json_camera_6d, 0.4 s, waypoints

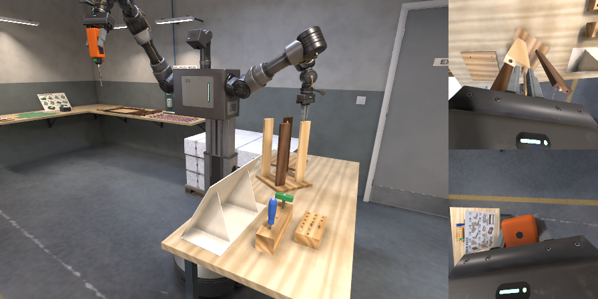R -515 -418 980, -12 98 -13, -97 -9 24, 42. L 436 -180 1347, -1 95 30, -74 20 -64, 15. Base. Camera 636, 1 -95 -30
{"right": {"position": [-0.515, -0.418, 0.980], "rotation": [-0.228, -0.155, -0.961, -0.966, -0.085, 0.243], "gripper": 0.042}, "left": {"position": [0.436, -0.180, 1.347], "rotation": [0.672, 0.228, -0.705, -0.741, 0.199, -0.642], "gripper": 0.015}, "base": [0.000, 0.000, 0.000]}

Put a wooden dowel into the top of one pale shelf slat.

{"right": {"position": [-0.514, -0.419, 0.980], "rotation": [-0.228, -0.156, -0.961, -0.966, -0.086, 0.243], "gripper": 0.032}, "left": {"position": [0.436, -0.190, 1.343], "rotation": [0.672, 0.229, -0.705, -0.741, 0.199, -0.642], "gripper": 0.015}, "base": [0.000, 0.000, 0.000]}
